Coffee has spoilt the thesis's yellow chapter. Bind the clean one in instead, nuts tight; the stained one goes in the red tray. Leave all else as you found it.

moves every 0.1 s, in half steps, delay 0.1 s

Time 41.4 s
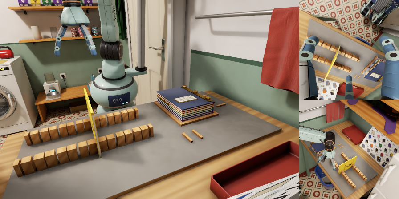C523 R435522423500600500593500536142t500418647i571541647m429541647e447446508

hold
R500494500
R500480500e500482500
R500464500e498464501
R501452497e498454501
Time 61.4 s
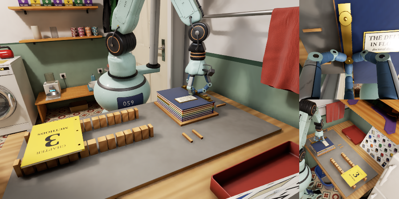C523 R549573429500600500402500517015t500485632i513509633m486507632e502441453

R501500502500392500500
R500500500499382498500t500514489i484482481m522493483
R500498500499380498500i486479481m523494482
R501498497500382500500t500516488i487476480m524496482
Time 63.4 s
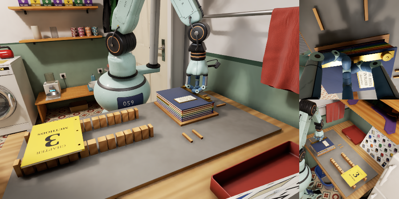C523 R550573430503600501470502405012t500487633i488514623m506491618e502441452

Ri501480492
Rt500518486i500482493m501503500
Rt500514489i504484496m497506503
Rt500503494i516491504m485512509
Rt500492499i528498509m475518513
Rt500489501i532500511m478516512
Rt500490501i534500511m480515510
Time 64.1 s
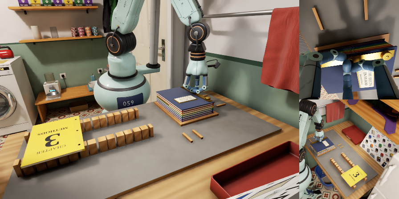C523 R550573429503600501470502405010t500483632i498517626m495499622e502441452

Rt500495500i522499505m483512509
Rt500499499i507499501m484513509
Rt500501499i498498500m485512510
R496494500499500503500i495498499m486512510
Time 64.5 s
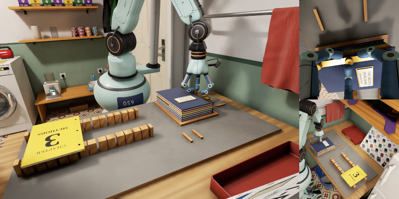C523 R550572430502600501470501405032t500476633i525513634m482509627e502440453

R494478500499502503500m487510510
R496468501500520500500m498502504
R496464501502546499500m507495498
R497474499503570501500m509493496
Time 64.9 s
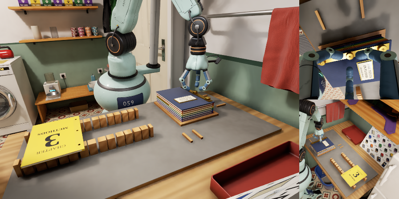C523 R549567430501600500459501409038t500477633i521512633m472518637e499438455

R497488499501588502500
R499496498501598502500
R497498499501602502500
R497500499501596502500
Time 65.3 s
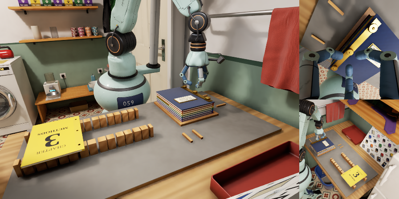C523 R549564430501600501411501454031t500477633i521512633m479512633e496437456

R498500501501590502500
R500500500501574502500
R500500500501550502500
R500500500501526502500
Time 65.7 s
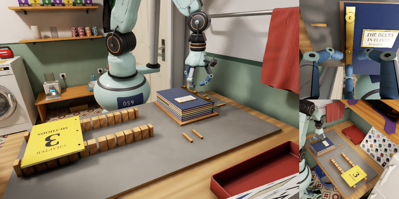C523 R548564430500600501401500513031t500477633i521512633m479512633e496437456

R500500500500510500500
hold
hold
R499514498
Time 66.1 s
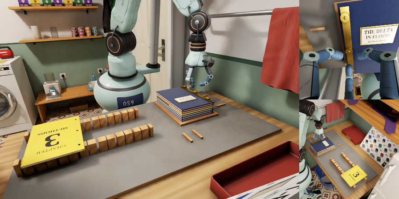C523 R548564430500600501402500521031t500477633i521512633m480512633e497437456

R501528497
R501530497
R502528499
R500524500
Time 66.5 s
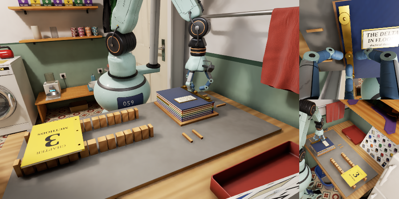C523 R549569429500600501402499521031t500477633i521512633m480512633e499439454

R500518500
R500512500
hold
R500500500
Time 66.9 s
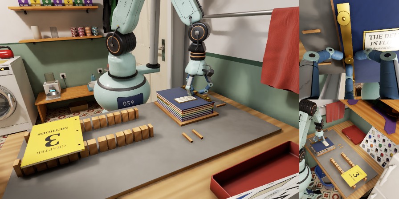C523 R549573429500600501402499520031t500477633i521512633m480512632e502441452

Rt500503500i495497500m504498501
hold
Rt500504500i495497500m504498500
Rt500504500i495497500m505497500
Rt500504500i495497500m505497500
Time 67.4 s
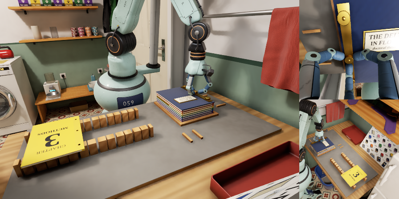C523 R549573429500600501402500520022t500480633i516509633m484510633e502441452

Rt500501500i497499500
Rt500503497i494497496m504498497
Rt500510493i485491488m513493490
Rt500516488i478487479m520489482
Rt500518486i476485476m521488480
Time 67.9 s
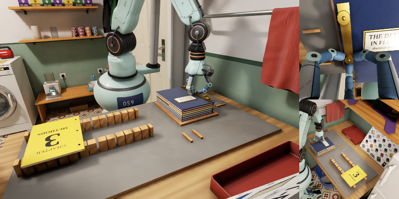C523 R549573429500600501402500520018t500481633i514509634m487508632e502441452

Rm521488481
Rt500518487i477484477
Rm520489482
Ri477483476
hold
R499500498500500500500
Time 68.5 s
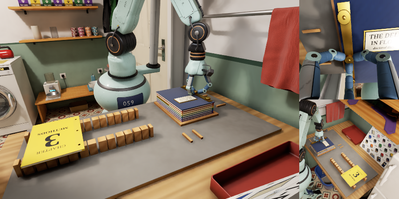C523 R549573429500600501402500520017t500482633i514510634m488507632e502441452

R499500498500494500500
R501500497500486500500
R501500497501482502500
R501500497501482502500
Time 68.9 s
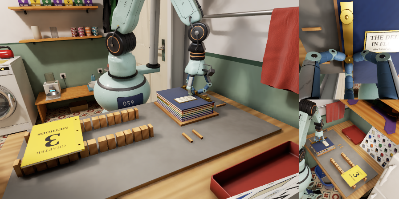C523 R548573429500600500401500513017t500482633i513510634m488506631e502441453

R501500497502482499500i478482476m520491483
R501498497502482499500
R501498497500482500500
R502498499500484500500i480480476m521493483
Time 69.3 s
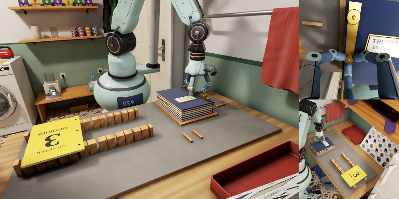C523 R548573429499600501400499500016t500483633i512511633m487505631e502441452

R502498499500484500500
R502498499502482499500
R504498499502480499500
R504498499500482500500i481478476m521494484
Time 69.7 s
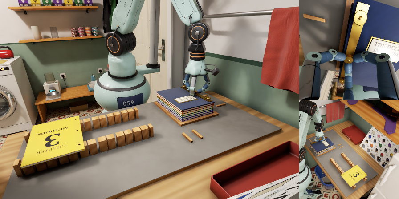C523 R548573429499600501401499487015t500483632i511511633m487504631e502441452

R504498499499482498500
R504498499499482498500
R504498499500482500500i482476475m521496484
R504498499500480500500
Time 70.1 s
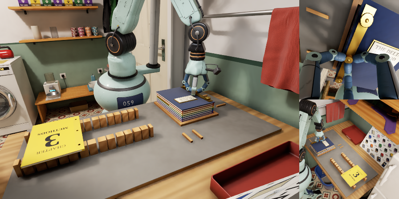C523 R548573429499600500403499475015t500483632i510512633m487504631e502441452

R504498499501480497500
R504498499501480497500i484475475m522497485
R504498499500480500500
R504498500500480500500
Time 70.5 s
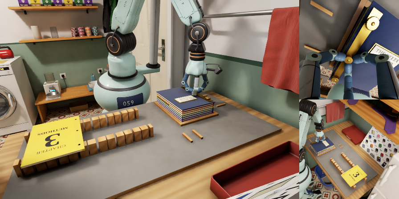C523 R548573429499600501408499462014t500483632i509512633m488505631e502441452

R504498500499480498500
R504498499499480498500t500517487i486473475m520496486
R504498499500480500500
R504498500500480500500
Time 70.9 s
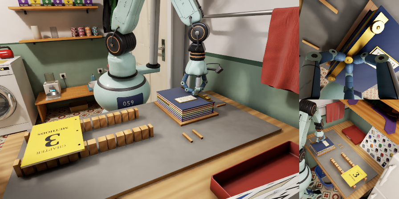C523 R548573429499600500413499450014t500483632i508513632m489507631e502441452

R504498500500480500500t500517488i488472476m519496487
R504498500500480500500
R504498500500480500500
R503498501499480498500
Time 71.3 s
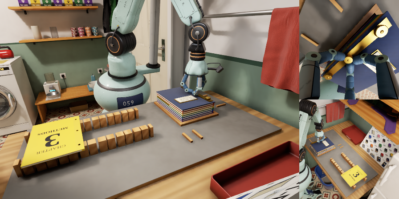C523 R548573429499600500420499439015t500482633i507513632m491509631e502441452

R503498501500480500500t500518486i490471476m516492487
R503498501500478500500
R503498503500478500500i492471478m514490488
R503498503498478501500
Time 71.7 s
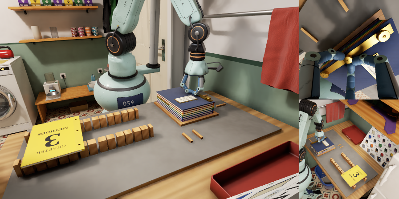C523 R548573429500600500429500429015t500480633i504512631m491510631e502441452

R503498503498478501500
R501498504500480500500i495472479
R501498504501480502500
R501498504499472503500t500520485i496472480m516490487
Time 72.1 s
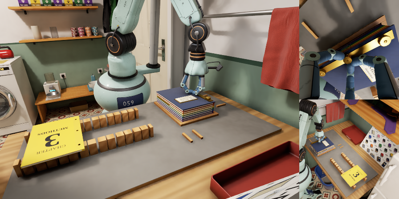C523 R548573429500600501439500421015t500480633i502512631m490510631e502441452

R501498502498438501500
R501498502498404501500i496474481m515489487
R498498505498388501500
R493500503500528500500t500518487i483496484m509487488
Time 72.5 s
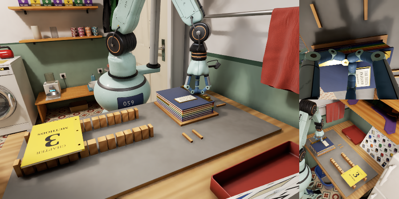C523 R550573429500600499485499401007t500485631i509493626m503507623e503441452

Rt500518489i480501489m505488495
Rm503488496
Rt500518488i479500488m504488495
Rt500519487i478499486m505487493
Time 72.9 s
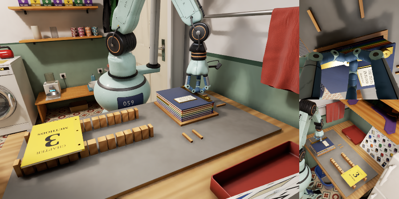C523 R550573429500600499462499407007t500486632i509493627m506507623e503441452

Rt500520486m506486491
R497500499500500500500i477498485
Rt500520485i477498484m507486490
Rt500520485m507485489
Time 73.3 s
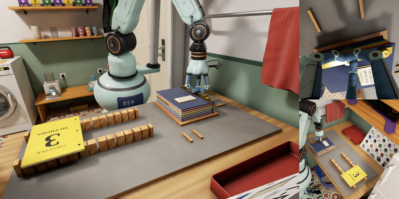C523 R550572429500600499463499407006t500487633i509494629m506507625e502441453

Rt500521484i476497482
Rt500516488i482499487m503490493
Rt500506496i493505498m494496502
Rt500495500i507507503m484502506
Rt500488499i512515503m476506506
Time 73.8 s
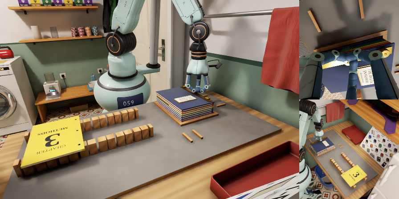C523 R550572429500600498463499407006t500487634i509495629m505508626e502441453

Rt500490499i512514503m475506507
Rt500493499i507512502m475506507
Rt500498500m479503506
Rt500500499m492499502
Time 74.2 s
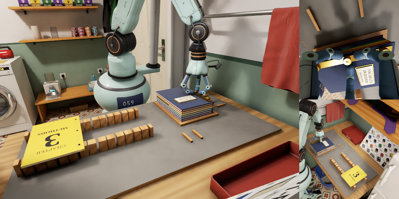C523 R550573429500600499462499407030t500476633i519510632m480514632e502441452

R500498500t500501500m501497500
R497484499503500501500i501501500m505497499
R496468500503502501500
R497462499500522500500
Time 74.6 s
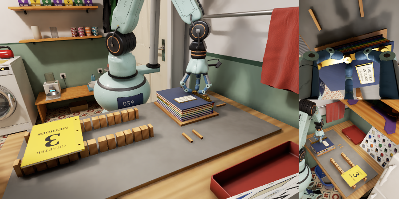C523 R549570429500600500462500407031t500477633i520511633m478512633e501440453

R497466499500548500500
R498478501502572499500
R498488501502588499500
R496496501500594500500
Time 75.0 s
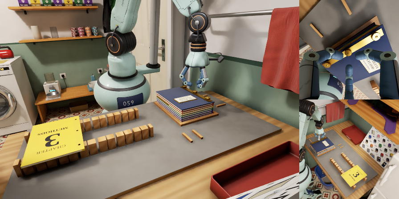C523 R549564429501600500429501430031t500477633i520512633m479512632e497437456

R496500500500596500500
R497500499502594499500
R498500501503584501500
R498500501501564502500
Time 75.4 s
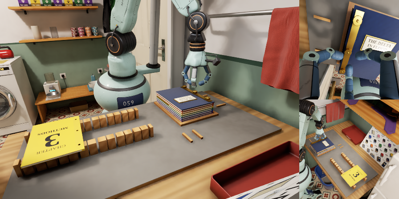C523 R548564429501600501400501493031t500477633i520512633m479512632e496437456

R498500501500544500500
R500500500500522500500
hold
hold
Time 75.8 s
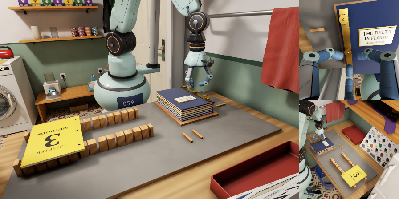C523 R548564429501600501402501521031t500477633i520512633m479512632e496437456

R501514502
R503528503
R503532503
R503528503
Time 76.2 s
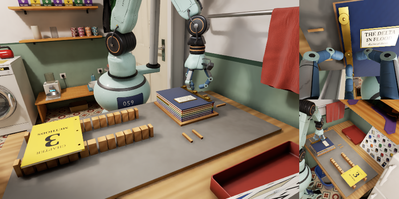C523 R548568429501600501402500521031t500477633i520512633m479512632e498438455

R501524502
R500520500
R500512500
R500504500
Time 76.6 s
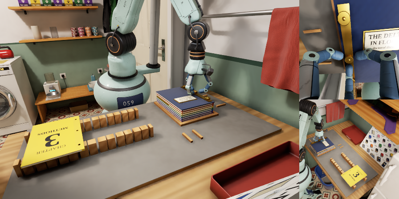C523 R549573429501600501402500521031t500477633i520512633m479512632e501440453

hold
Rt500504500i496497500m504498501
hold
Rt500504500i496497500m504498500
Rt500504500i496498500m504497500
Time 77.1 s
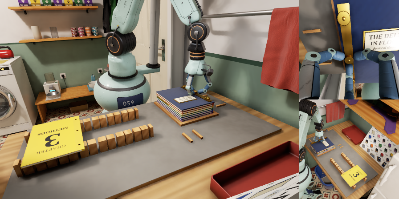C523 R549573429501600501402501521024t500481633i517510633m483510633e502440453

Ri496498500m504497500
Rt500504500i496498500m504497500
Rt500499500i500500499m502499500
Rt500506496i491494493m509495494
Rt500512491i482489485m517491486
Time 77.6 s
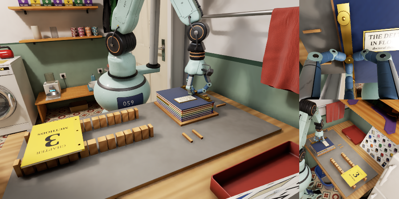C523 R548573429501600501402501521018t500483633i515509633m486508633e502440453

Rt500517487i476486478m522488479
Rm521488481
Ri478486479
Ri480487482m521488481
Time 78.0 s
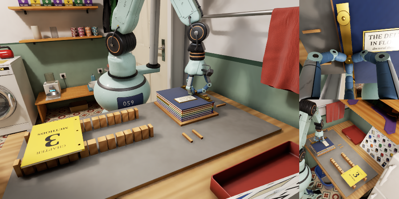C523 R548573429501600500402500521014t500485632i512508631m487507632e502441453

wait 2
R500498500500496500500
R500500500500490500500
R502500499500484500500
R502500499500482500500
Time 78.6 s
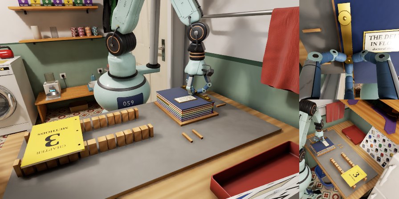C523 R548573429501600500402500517014t500485632i512508632m487507632e502440453

R500500500500482500500
R500500500500482500500
R500500500500482500500
R500500500500482500500
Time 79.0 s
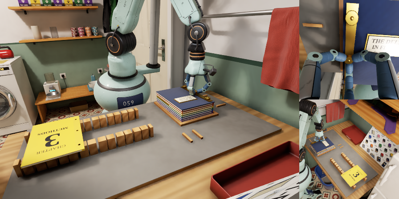C523 R548573429500600500400500504014t500485632i512508632m487507632e502441453

R502500499500482500500i481486481m521488480
R502500499502484499500
R500500500501484497500
R500500500499482498500
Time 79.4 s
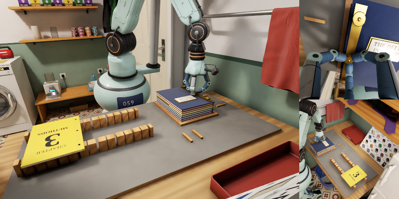C523 R548573429500600501400500491014t500485632i512508632m487507632e502441452

R502500499500482500500
R502500499501482502500
R500500500500482500500
R500500500500482500500
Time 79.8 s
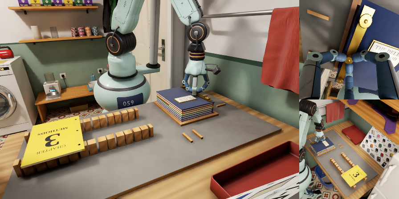C523 R548573429500600501403500477014t500485632i512508632m487507632e502441452

R500500500500484500500
R502500499500484500500i481485482m521487480
R500500500500482500500
R500500500500482500500
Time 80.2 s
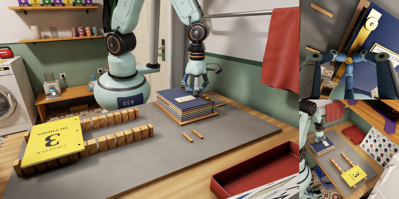C523 R548573429500600500406500465014t500485632i512508632m487507632e502441452

R503500501500482500500
R503500501502482499500
R500500500502482499500
R500500500500484500500
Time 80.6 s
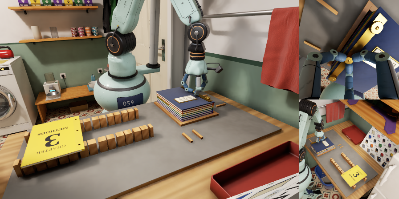C523 R548573429500600501412501452014t500485632i512508632m487507632e502441452

R501500502500484500500
R501500502500482500500
R500500500500482500500
R501500502500482500500
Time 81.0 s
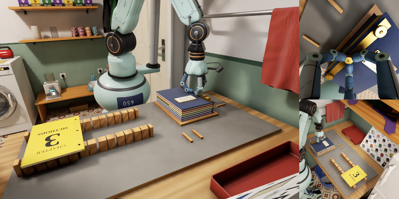C523 R548573429500600501419501441014t500484632i512508632m487507632e502441452

R501500502500482500500
R501500502500482500500
R501500502500484500500
R501500502500484500500
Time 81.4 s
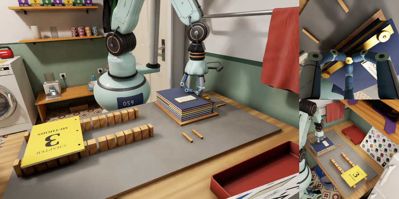C523 R548573429500600501428501431014t500484632i513508632m487507632e502441452

R501500502500482500500
R501500502500482500500
R501500502501482502500i482484483
R501500502501482502500
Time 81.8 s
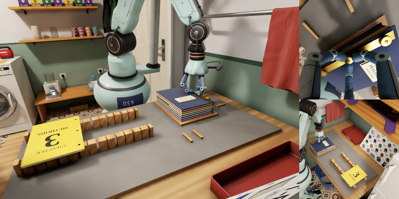C523 R548573429500600500438500422014t500484632i512508632m487507632e502441453

R501500502500462500500
R501500502502426499500
R501500502500398500500
R501500502500388500500
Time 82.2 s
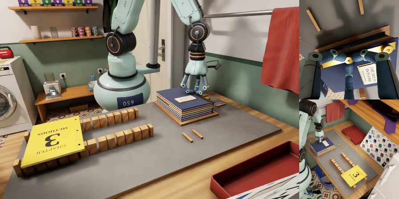C523 R549573429500600501466501406014t500485632i513507632m488507632e502441452

R501500502500390500500
R501500502500388500500
R501500502500388500500
R501500502500388500500
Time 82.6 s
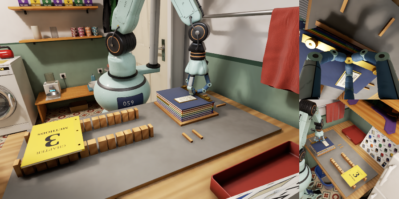C523 R549573429499600500547500412014t500484632i513507632m487507632e502441453

R498500501500390500500
R498500501500388500500
R498500501498388501500
R498500501498390501500
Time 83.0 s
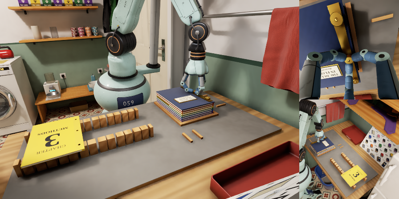C523 R549573429500600500597500476014t500484632i513507632m488507632e502441453

R498500501500390500500
R498500501500390500500
R498500501500388500500
R497500499498390501500
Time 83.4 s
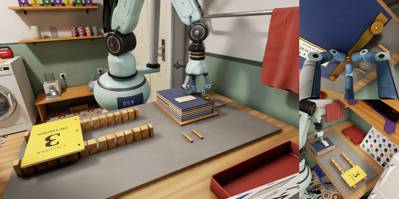C523 R549573429500600499583500556014t500484632i513507632m487507632e502440453

R499500498498392501500
R499500498500388500500
R499500498500390500500
R499500498500388500500
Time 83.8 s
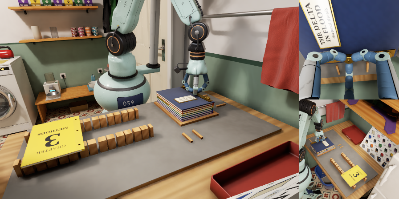C523 R549573430500600499514501599014t500484632i513507632m488507632e502440453

R499500498499390498500
R499500498499388498500t500516488m520486480
R499500498500412500500
R501500497500458500500
